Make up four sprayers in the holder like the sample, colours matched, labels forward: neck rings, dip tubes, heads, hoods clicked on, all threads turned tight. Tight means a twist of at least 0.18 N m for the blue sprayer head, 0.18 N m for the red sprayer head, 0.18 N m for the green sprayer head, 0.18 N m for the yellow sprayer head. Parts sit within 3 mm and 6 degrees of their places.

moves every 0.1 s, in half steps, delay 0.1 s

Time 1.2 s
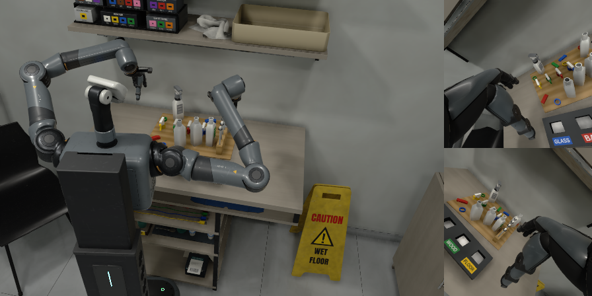C537 R513718598500600501501499600096t517487622i529606624m506607625r482607621e536721502 L416716636500600500499500400096t517513622i529394623m506393625r482393621e331672582

hold
R500498500 L500498500
R500490500e500490500 L500490500e500490500
R500480500e500480500 L500480500e500480500
R499472498e500472500 L499472498e500470500
R499464498e500464500 L499464498e500464500
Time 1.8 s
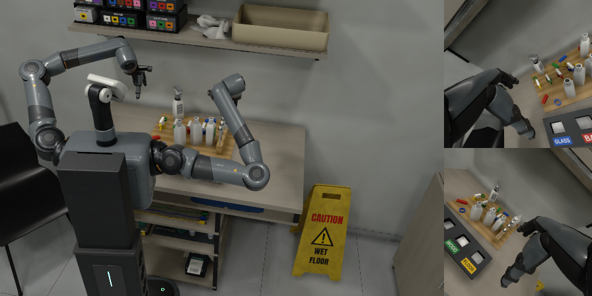C537 R513716598500600501501499600096t517487622i529606624m506607625r482607621e537719502 L416714636500600500499500400096t517513622i529394623m506393625r482393621e331670582

R500456500e501458502 L499456498e500458500
R500450500e502452504 L500448500e502456499
R500450500e502454504 L500450500e502458499
R500456500e501458502 L500458500e500460500
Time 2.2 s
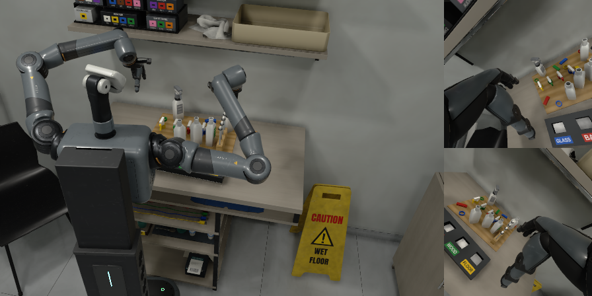C537 R513707598500600501501499600096t517487622i529606624m506607625r482607621e537710503 L416704636500600500499500400096t517513622i529394623m506393625r482393621e331662582

R500460500e500460500 L500462500e500460500
R500460500e500460500 L500460500e500460500
R499460498e500462500 L500460500e500460500
R499460498e500460500 L500460500e500460500
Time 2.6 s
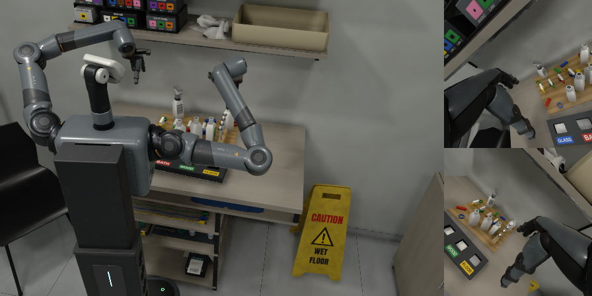C537 R513697598500600501501499600096t517487622i529606624m506607625r482607621e537699503 L416694636500600500499500400096t517513622i529394623m506393625r482393621e331651582

R500460500e500460500 L500460500e500460500
R500462500e500460500 L500460500e500460500
R500460500e500460500 L500460500e500460500
R500460500e500460500 L500460500e500460500
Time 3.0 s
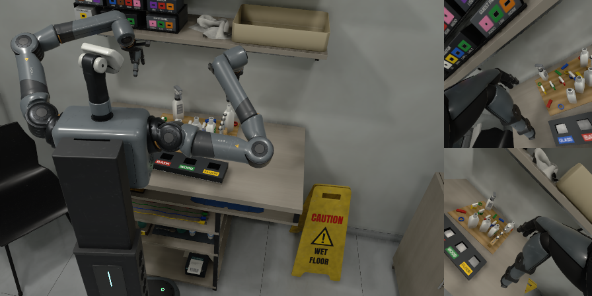C537 R513688598500600501501499600096t517487622i529606624m506607625r482607621e537690503 L416685636500600500499500400096t517513622i529394623m506393625r482393621e331642582

R498460501e500460500 L500460500e500460500
R498462501e500462500 L498462501e498460501
R500458500e500460500 L497460499e498458501
R500452500e500454500 L499454498e500456500
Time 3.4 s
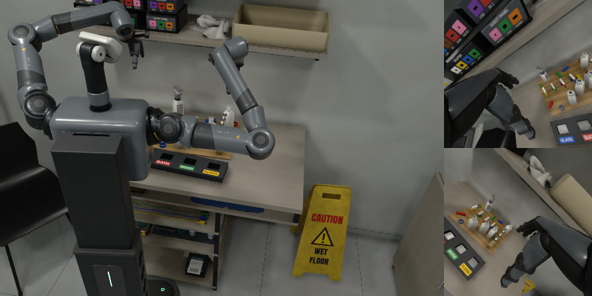C537 R513679598500600501501499600096t517487622i529606624m506607625r482607621e537682503 L416677636500600500499500400096t517513622i529394623m506393625r482393621e331633582

R499458498e499456498 L500456500e500458500
R499460498e499460498 L500458500e500458500
R500458500e500458500 L500458500e500458500
R500456500e501456502 L500456500e500456500
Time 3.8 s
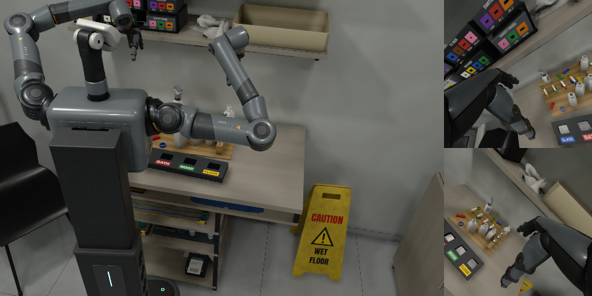C537 R513671598500600501501499600096t517487622i529606624m506607625r482607621e537675503 L416669636500600500499500400096t517513622i529394623m506393625r482393621e331626582

R500454500e500456500 L500456500e500456500
R500456500e500456500 L500456500e500456500
R500458500e500458500 L499458498e500456500
R499460498e499458498 L499460498e500458500
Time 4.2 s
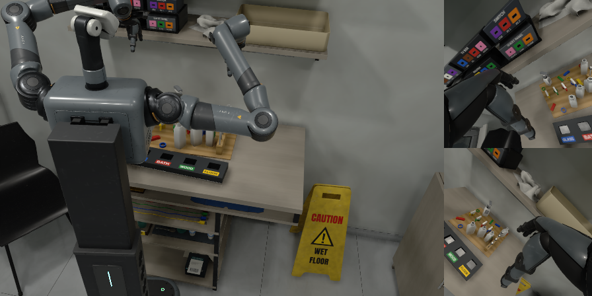C537 R513661598500600501501499600096t517487622i529606624m506607625r482607621e537663503 L416658636500600500499500400096t517513622i529394623m506393625r482393621e331614582

R499464498e498462496 L500466500e498460501
R500474500e498468495 L500474500e498466501
R500484500e498478496 L500484500e500478500
R500492500 L500492500e500492500
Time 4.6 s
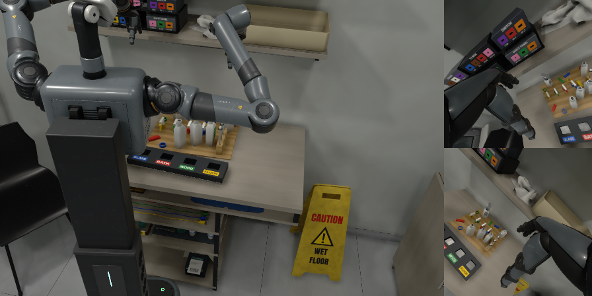C537 R513654598500600501501499600096t517487622i529606623m506607625r482607621e536657502 L416652636500600500499500400096t517513622i529394623m506393625r482393621e331608582

hold
hold
hold
B500500498
B500500493
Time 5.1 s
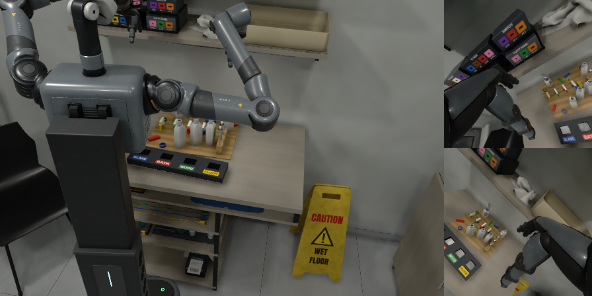C537 R513653598500600501501499600096t517487622i529606623m506607625r482607621e536656502 L416651636500600500499500400096t517513622i529394623m506393625r482393621e331607582

B499500484
R500500500 B499500473
R503500496 B499500464
L505498497 B499500456
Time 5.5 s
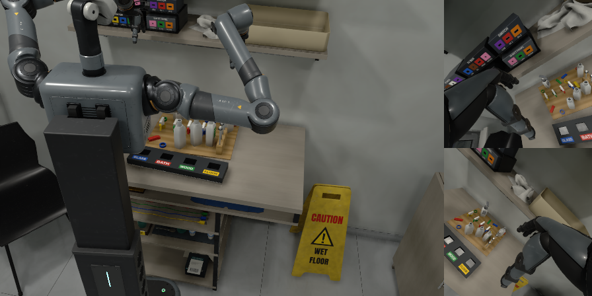C537 R518653593500600501506499600096t517487622i529606623m506607625r482607621e536656493 L423651636501600500493500400096t517513622i529394623m506393625r482393621e337607587

B499500450
B498500443
B498500437
R500498497 L499500498 B498500431
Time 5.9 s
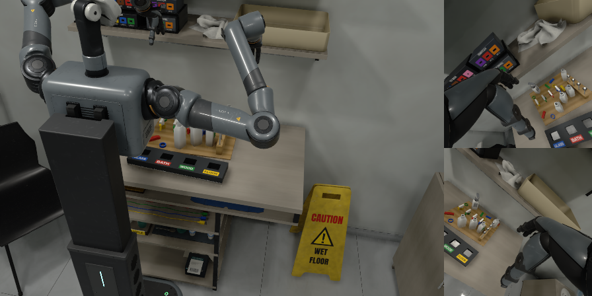C537 R531653574500600501522499598096t517487622i529606623m506607625r482607621e533656472 L444651631500600499478500402096t517513622i529394623m506393625r482393621e352607597

B498500426
B497500421
L503498497 B497500418
R500500497 B498500416
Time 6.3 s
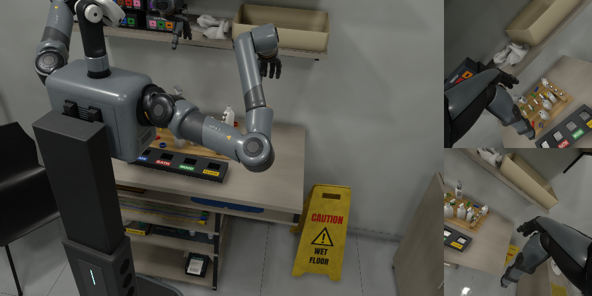C537 R542653548501600501540499592096t517487622i529606623m506607625r482607621e526656451 L468651621500600499460500408096t517513622i529394623m506393625r482393621e368607604

B498500416
B497500416
B497500417
B498500419
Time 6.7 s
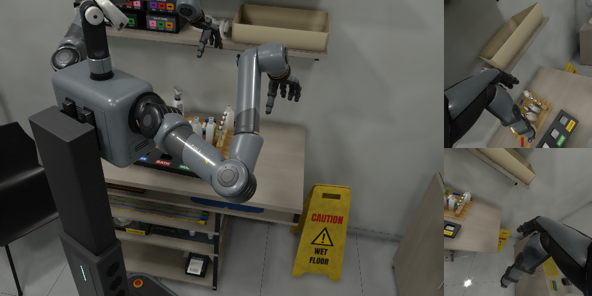C537 R550654508501600501564499577096t517487622i529606623m506607625r482607621e504656416 L499651599500600499436499423096t517513622i529394623m506393625r482393621e402607611

B498500423
B498500427
B498500431
L498500501 B498500437
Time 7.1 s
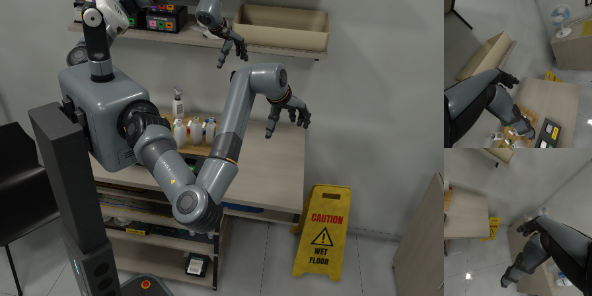C537 R548653475501600501579499561096t517487622i529606623m506607625r482607621e483656397 L519651575500600500420500439096t517513622i529394623m506393625r482393621e426607609

B498500444
R497498504 L497500504 B498500452
B498500460
B499500468
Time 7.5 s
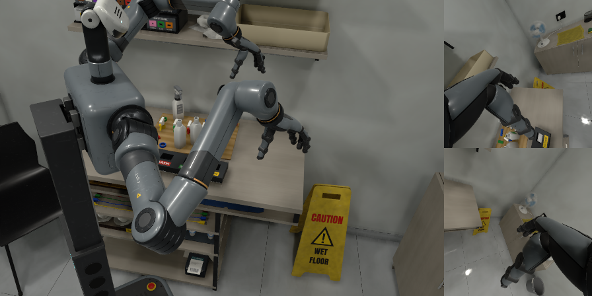C537 R541653453501600500588499547096t517487622i529606623m506607625r482607621e467656386 L529651556500600500412500453096t517513622i529394623m506393625r482393621e441607605

B499500476
R502500504 L500500504 B500500485
R502500504 L498500504
B504500494
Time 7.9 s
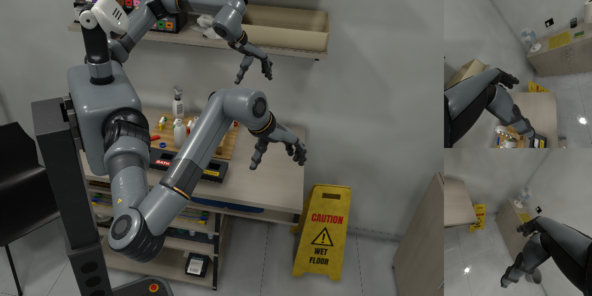C537 R538653445501600500591499541096t517487622i529606623m506607625r482607621e461656383 L532651548500600500409500459096t517513622i529394623m506393625r482393621e446607603

B510500486
B517500472
B524499460
R510504496 L512504496 B531499449
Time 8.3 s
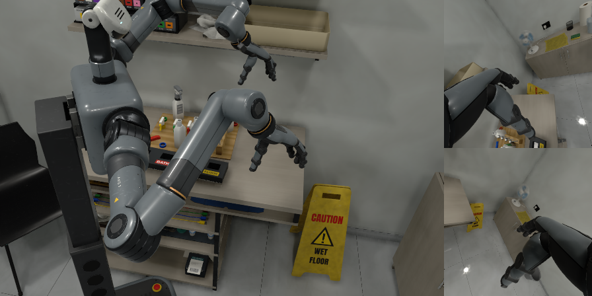C537 R539653440501600500593499536096t517487622i529606623m506607625r482607621e459656382 L538650544500600499407500464096t517513622i529394623m506393625r482393621e460607603

B537498442
B541498435
B545497429
R498500498 B548497425
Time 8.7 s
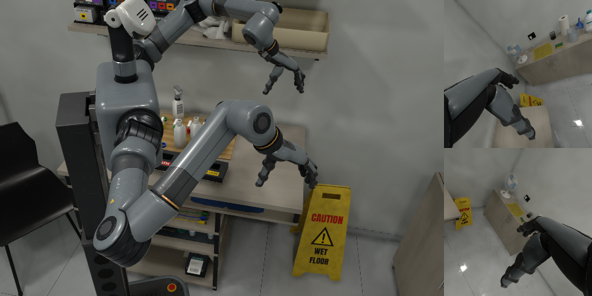C537 R542653425501600500598499522096t517487622i529606623m506607625r482607621e454656380 L558651527500600500402500479096t517513622i529394623m506393625r482393621e485607599

B549496423
L501498496 B550496421
B550496422
B548496426
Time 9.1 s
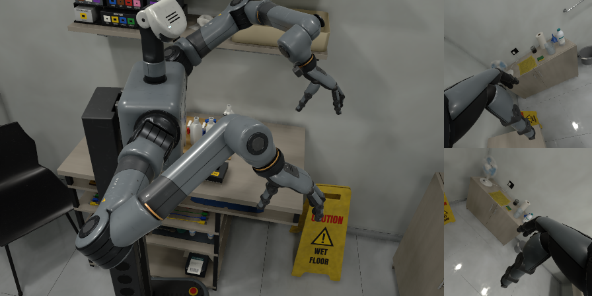C537 R541653402501600500600499498096t517487622i529606623m506607625r482607621e445656379 L580651499500600499400500502096t517513622i529394623m506393625r482393621e527607584

R499500498 B545497430
B542497435
B537498443
L495498504 B531498451
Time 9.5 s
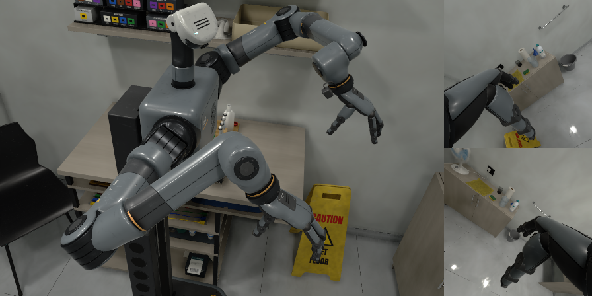C537 R537654381501600500597499477096t517487622i529606623m506607625r482607621e438656380 L596651467499600500403499523096t517513622i529394623m506393625r482393621e561607562

R497498503 B525498462
B518499472
L496498504 B511499484
R498498507 L497498508
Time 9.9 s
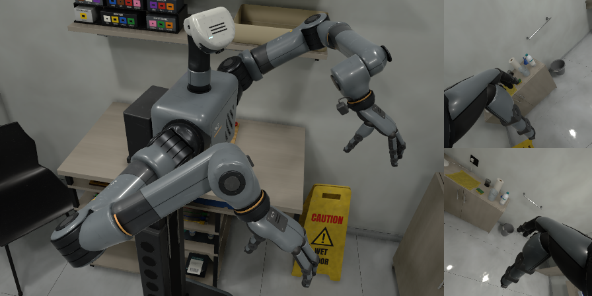C537 R532654370501600500594499465096t517487622i529606623m506607625r482607621e433656381 L601651447499600500406499535096t517513622i529394623m506393625r482393621e578607547

R497496508 B494499500
B482499505
L491496506 B470499508
B460499510
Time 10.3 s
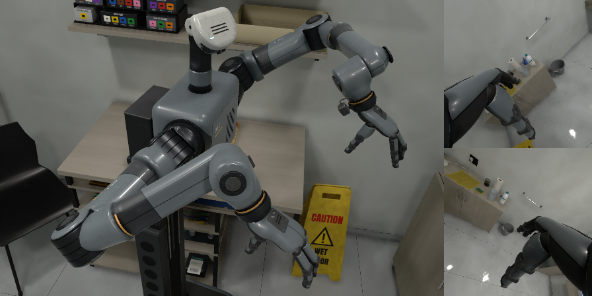C537 R532654371500600500594500466096t517487622i529606623m506607625r482607621e432656381 L601651449499600500406499535096t517513622i529394623m506393625r482393621e576607549

B450499512
B443499516
B438499520
R498500501 L497498503 B435499523
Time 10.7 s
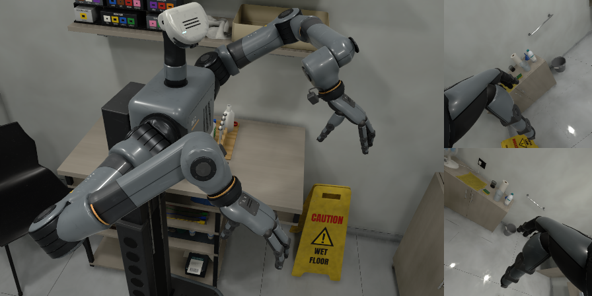C537 R518653381501600500595499470096t517487622i529606623m506607625r482607621e419656386 L582651462499600500405499530096t517513622i529394623m506393625r482393621e555607560

B433499524
R501500502 B434499524
B437499524
B443499522
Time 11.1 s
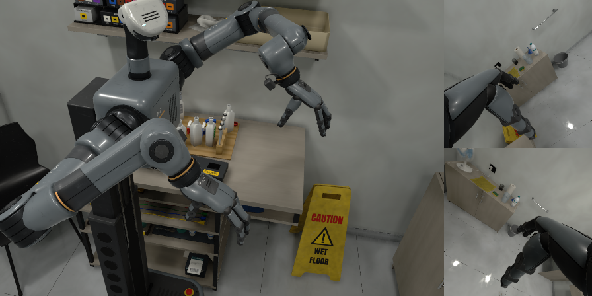C537 R499653393501600500597499477096t517487622i529606623m506607625r482607621e400656392 L558651479500600500403500523096t517513622i529394623m506393625r482393621e523607575

B450499519
R505502497 B459499515
B469499511
B481500506
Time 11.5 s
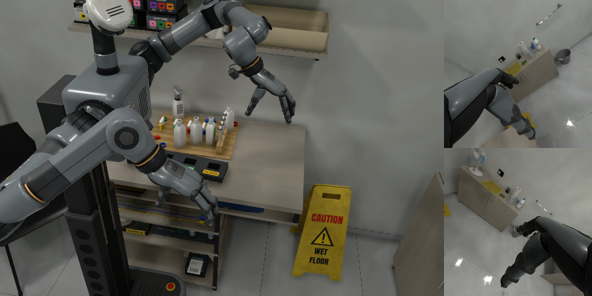C537 R482653403501600500599499483096t517487622i529606623m506607625r482607621e384656395 L535650493500600500401500517096t517513622i529394623m506393625r482393621e494607586

hold
hold
hold
hold
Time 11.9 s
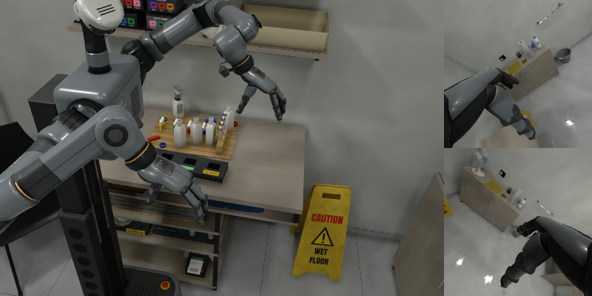C537 R480653404501600500599499483096t517487622i529606623m506607625r482607621e382656395 L532650493500600500401500517096t517513622i529394623m506393625r482393621e493607586

hold
hold
L494498502
hold
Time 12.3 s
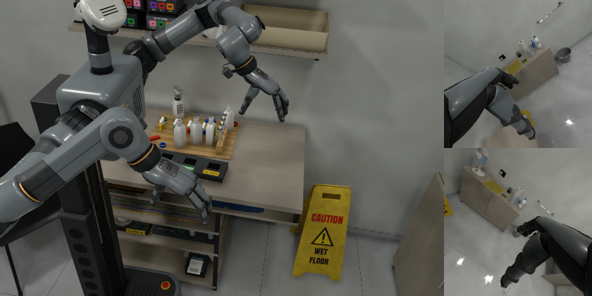C537 R481653404501600500599499484096t517487622i529606623m506607625r482607621e383656395 L533651494500600500401500516096t517513622i529394623m506393625r482393621e493607586

hold
hold
E502500
E514499
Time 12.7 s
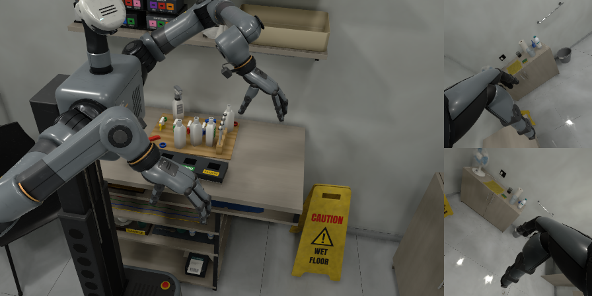C537 R481653404501600500599499484096t517487622i529606623m506607625r482607621e383656395 L534651494500600500401500516096t517513622i529394623m506393625r482393621e493607586

E537498
E568496
E599494
E626492
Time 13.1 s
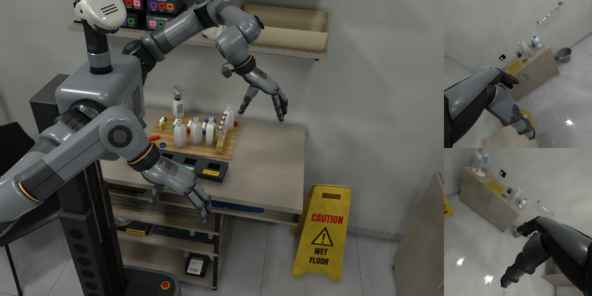C537 R481653404501600500599499484096t517487622i529606623m506607625r482607621e383656395 L533651494500600500401500516096t517513622i529394623m506393625r482393621e493607586

E646491
E658491
E661491
E655491
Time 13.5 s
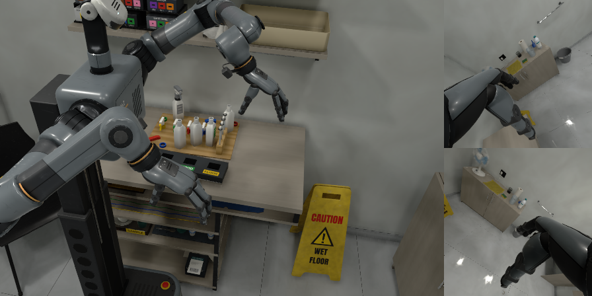C537 R481653404501600500599499484096t517487622i529606623m506607625r482607621e383656395 L534651494500600500401500516096t517513622i529394623m506393625r482393621e493607586

E640491
E618493
E589495
E555497
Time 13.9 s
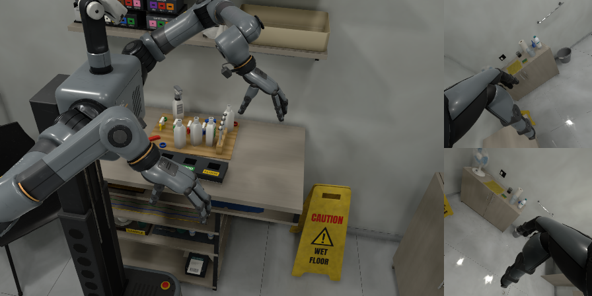C537 R481653404501600500599499484096t517487622i529606623m506607625r482607621e383656395 L533651494500600500401500516096t517513622i529394623m506393625r482393621e493607586

hold
hold
hold
hold
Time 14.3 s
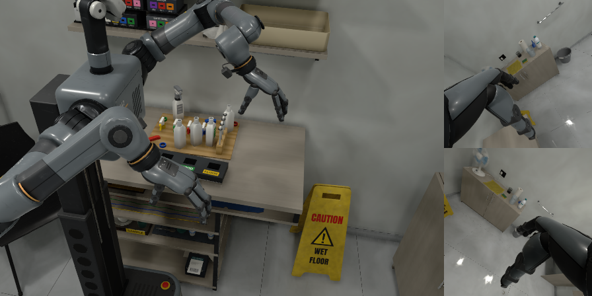C537 R481653404501600500599499484096t517487622i529606623m506607625r482607621e383656395 L533651494500600500401500516096t517513622i529394623m506393625r482393621e493607586

hold
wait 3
Lr501516502
Lr504543493
Lr505562466
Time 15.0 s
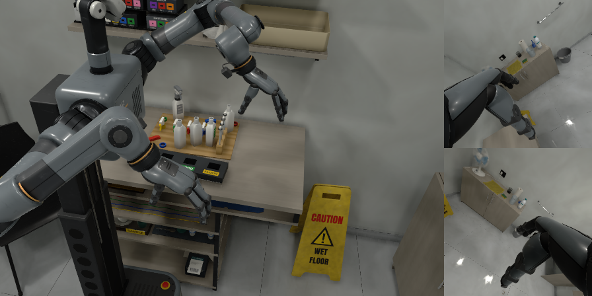C537 R481653404501600500599499484096t517487622i529606623m506607625r482607621e383656395 L533651494500600500401500516096t517513622i529394623m506393625r483402622e493607586

Lr503548449
Lr501523458
hold
Lr500501493
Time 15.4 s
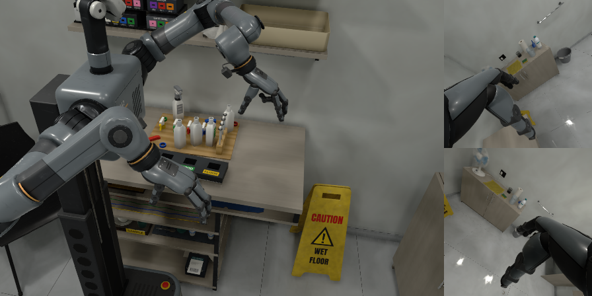C537 R481653404501600500599499484096t517487622i529606623m506607625r482607621e383656395 L533651494500600500401500516096t517513622i529394623m506393625r487460573e493607586

Lr500500495
L499500498498500501500
L494506492493500505500
L489512481486498508500
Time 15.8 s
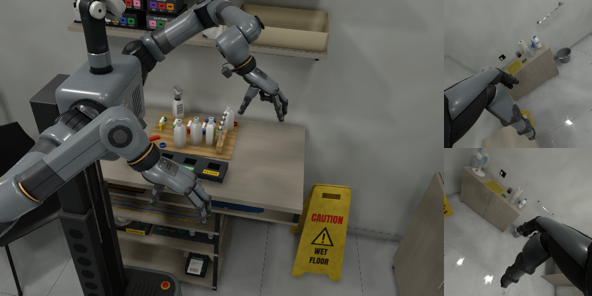C537 R481653404501600500599499484096t517487622i529606623m506607625r482607621e383656395 L533651493499600499401499516096t517513622i529394623m506393625r487460567e493607586

L483520470478496513500
L475524459468494520500
L468524449458492527500
L461522442450488536500
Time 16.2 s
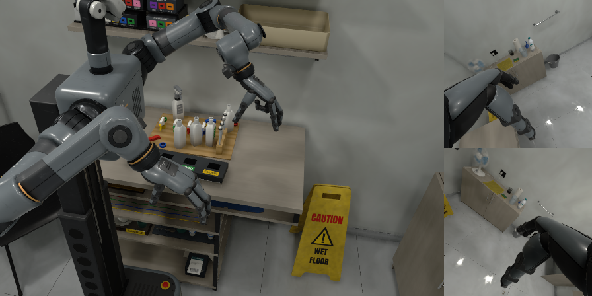C537 R481653404501600500599499484096t517487622i529606623m506607625r482607621e383656395 L528655485487597479401490514096t517513622i529394623m506393625r487460567e495611587

L455516437444482545500
L452506433438478554500
L453492435435472564500
L457476440430466574500
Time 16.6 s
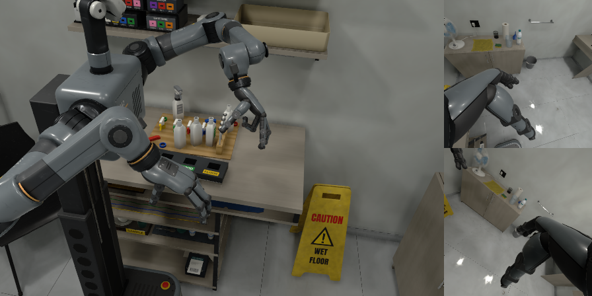C537 R481653404501600500599499484096t517487622i529606623m506607625r482607621e383656395 L517656470463570439409461510096t517513622i529394623m506393625r487460567e499622589

L470458450427462587500
L487444465423458599500
L511436485424454611500
L536434506426454620500
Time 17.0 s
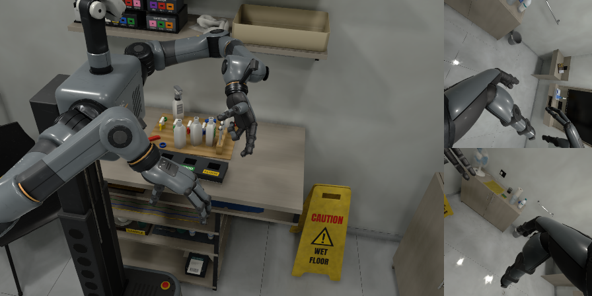C537 R481653404501600500599499484096t517487622i529606623m506607625r482607621e383656395 L513642459467490406455414525096t517513622i529394623m506393625r487460567e501643595

L565438529424454628500
L591452555422454635500
L613476582421454640500
L627508606418456643500
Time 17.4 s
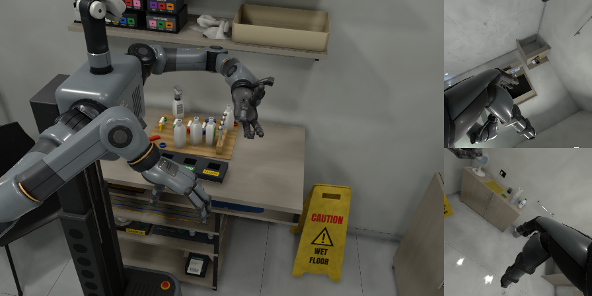C537 R481653404501600500599499484096t517487622i529606623m506607625r482607621e383656395 L530630467527442423517424563096t517513622i529394623m506393625r487460567e499657600

L630542626414456640500e450602533
L625578644410454638500e441596535
L611606655406452634500e434588532
L590636660406450626500e429580531
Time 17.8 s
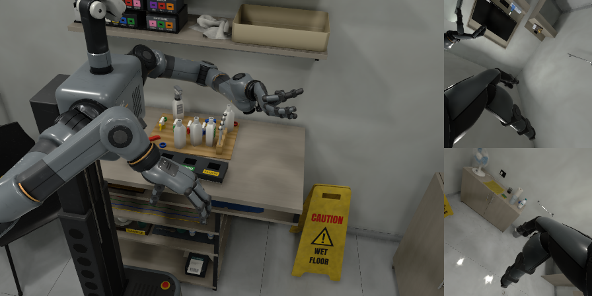C537 R481653404501600500599499484096t517487622i529606623m506607625r482607621e383656395 L559642497594478474528509595096t517513622i529394623m506393625r487460567e489677608

L565654663406444616500e423572530
L539666664409438607500e420562530
L513666666417432594500e418552527
L490658665431428582500e418544527
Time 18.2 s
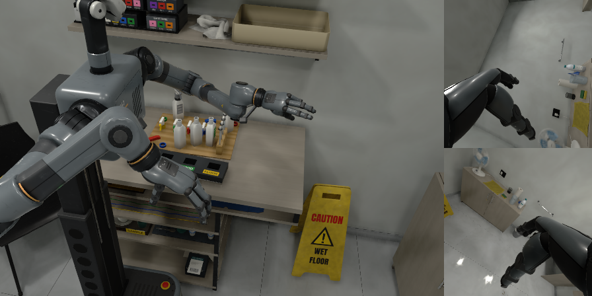C537 R481653404501600500599499484096t517487622i529606623m506607625r482607621e383656395 L571678532585553503458564564096t517513622i529394623m506393625r487460567e473692615

L470644661444428570500e421534524
L455630657454430560500e423526523
L443614647464434553500e429518521
L431600630472438547500e434512518
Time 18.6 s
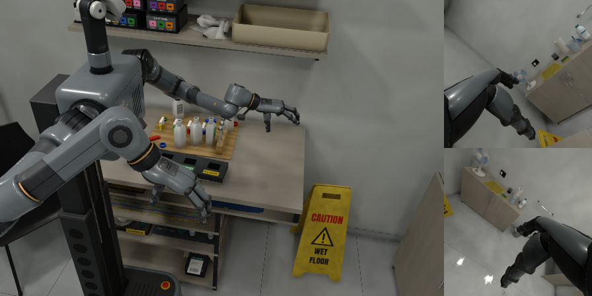C537 R481653404501600500599499484096t517487622i529606623m506607625r482607621e383656395 L561712570541591506409541498096t517513622i529394623m506393625r487460567e451700622

L427586614479444542500e442506515
L425574598484450536500e448502513
L429560583488456531500e457500511
L437546567491462526500e464500508
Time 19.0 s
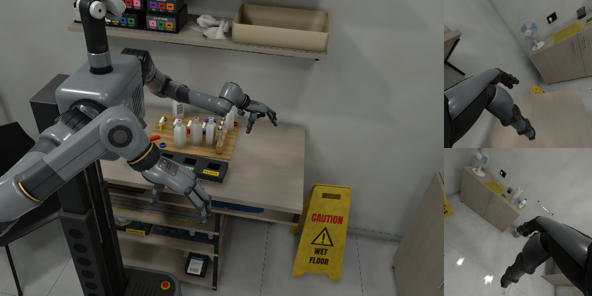C537 R481653404501600500599499484096t517487622i529606623m506607625r482607621e383656395 L545728591513599503409513460096t517513622i529394623m506393625r487460567e439701625

L448536552493470522500e472498505
L460526536497478517500e479498505
L473516524498486511500e486498505
L487506512
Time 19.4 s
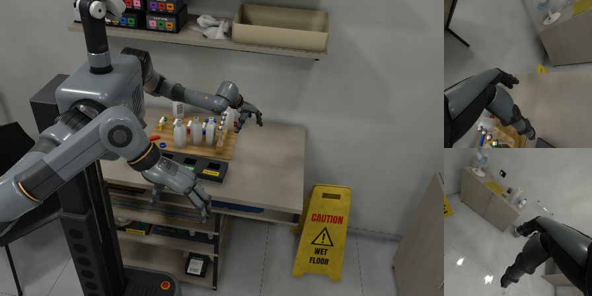C537 R481653404501600500599499484096t517487622i529606623m506607625r482607621e383656395 L536734599501600500417501445096t517513622i529394623m506393625r487460567e435701626

L495500503501498502500
hold
L502500499
hold
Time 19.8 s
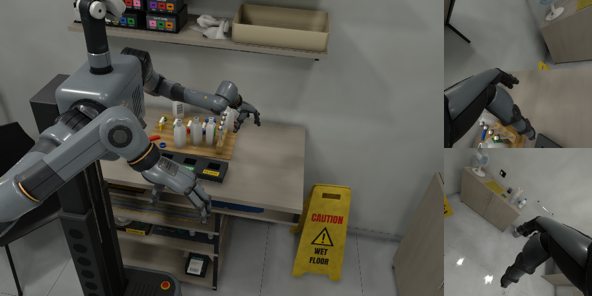C537 R481653404501600500599499484096t517487622i529606623m506607625r482607621e383656395 L535734600500600500418500443096t517513622i529394623m506393625r487460567e434700626

L498502511500496500500t500495501i500504501m500505500
L494508533500488500500t500490502i499510501m500511500
L489514557500478500500t500487502i499511501m500512500
L486520577500470500500t500488501i499512500m500512500
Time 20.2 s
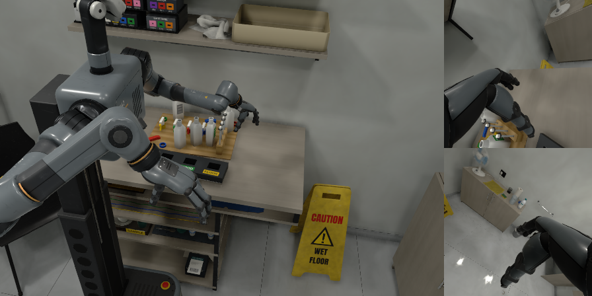C537 R481653404501600500599499484096t517487622i529606623m506607625r482607621e383656395 L534736606500600500423500436086t517505623i528404625m506403625r487460567e432701626

L486524591500466500500i499511500m500512500
L486524594500464500500i499511500m500512500e481498501
L483526596500464500500i499511500m500511500e484498502
L483526596502464499500t500498498i500505500m500505500e490500500
